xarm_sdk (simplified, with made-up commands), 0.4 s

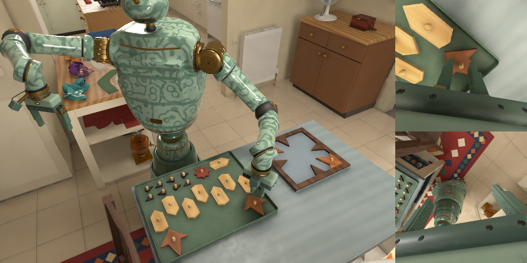R 424 -249 1120, 0 0 -100, 0 -100 0, 110. L 357 482 864, -2 0 -100, 41 91 0, 27. Base. Camera 998 463 1670, -74 -23 -63, -26 96 -5
right.set_servo_cartesian([424.2, -248.7, 1120.0, 179.8, -0.3, 0.0])
right.set_gripper_position(850)
left.set_servo_cartesian([356.5, 481.9, 864.0, -179.8, -0.8, 155.8])
left.set_gripper_position(208)
base.move(0.0, 0.0, 0.0)

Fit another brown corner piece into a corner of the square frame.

right.set_servo_cartesian([423.8, -248.7, 1120.2, 179.9, -0.2, 0.0])
left.set_servo_cartesian([374.9, 477.4, 852.9, -180.0, -0.4, 159.9])
